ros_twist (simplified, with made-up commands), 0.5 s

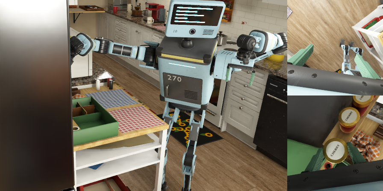R 559 -633 263, 7 -57 -82, -99 -12 0, 62. L 350 357 326, 0 0 -100, 0 -100 0, 110. Base. Camera 1952 424 848, -86 -32 -39, -37 93 6

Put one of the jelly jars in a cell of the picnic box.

right_twist: {linear: {x: 0.030, y: 0.156, z: -0.036}, angular: {x: 0.00, y: 0.00, z: 0.00}}
right_gripper: {position: 0.052}
left_twist: {linear: {x: 0.000, y: 0.000, z: 0.000}, angular: {x: 0.00, y: 0.00, z: 0.00}}
left_gripper: {position: 0.110}
cmd_vel: {linear: {x: 0.000, y: 0.000}, angular: {z: 0.000}}
